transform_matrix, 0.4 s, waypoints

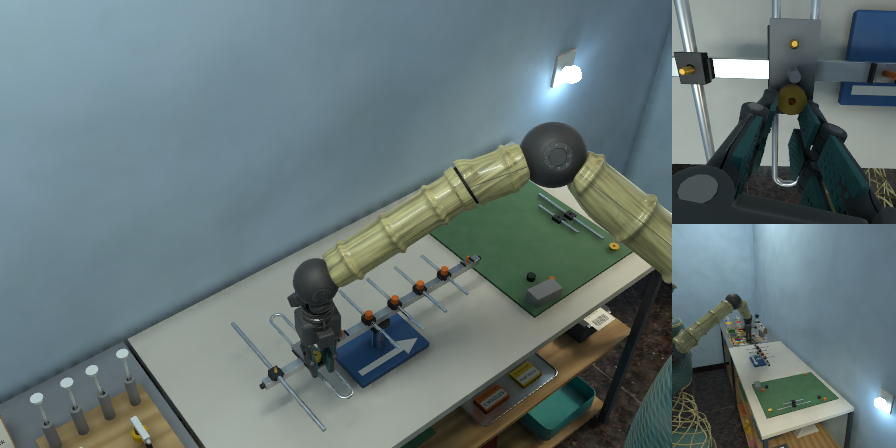R 757 237 950, -1 0 -100, -44 -90 0, 22. Base. Camera 51 966 2231, 50 -55 -67, -74 -67 0
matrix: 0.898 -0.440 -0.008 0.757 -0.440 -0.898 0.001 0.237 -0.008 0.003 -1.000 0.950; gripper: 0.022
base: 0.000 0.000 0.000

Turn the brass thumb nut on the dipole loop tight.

matrix: 0.286 -0.958 -0.001 0.771 -0.958 -0.286 -0.002 0.249 0.001 0.002 -1.000 0.950; gripper: 0.032
